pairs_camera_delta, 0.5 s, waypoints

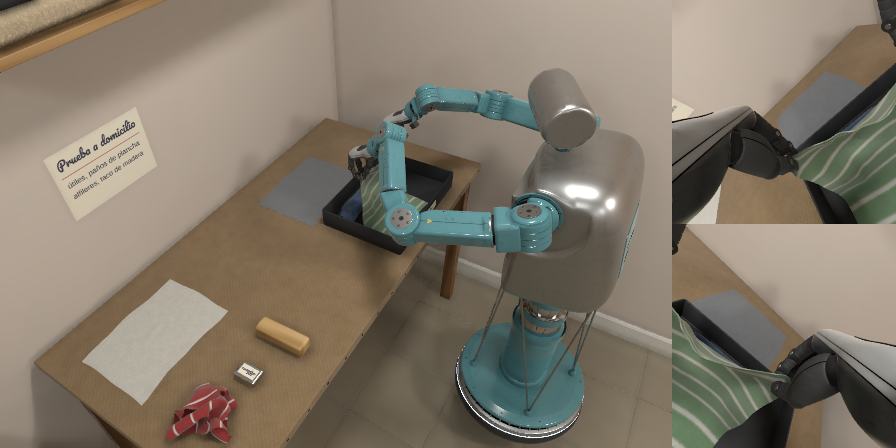R 196 -280 1733, 3 72 69, -83 -36 42, 0, tips 16 42 122, 22 53 124, 4 53 124. L 82 -157 1608, 3 72 69, 84 36 -41, 0, tips 15 -40 125, 24 -51 126, 4 -49 126. Base. Camera 2006, -6 -73 -68

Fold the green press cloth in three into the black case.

R: position x=+28 y=+15 z=-11 rotation rx=-0.7 ry=+1.0 rz=-1.1 thumb thumb_x=+1 thumb_y=+8 thumb_z=-3 index index_x=-1 index_y=-5 index_z=-2 middle middle_x=+0 middle_y=+0 middle_z=+0 | L: position x=+26 y=+16 z=-12 rotation rx=-0.9 ry=+1.0 rz=-1.0 thumb thumb_x=+1 thumb_y=-17 thumb_z=-6 index index_x=-3 index_y=+12 index_z=-5 middle middle_x=+0 middle_y=+5 middle_z=-2 | base forward=+0 left=+0 turn_left=+0.0
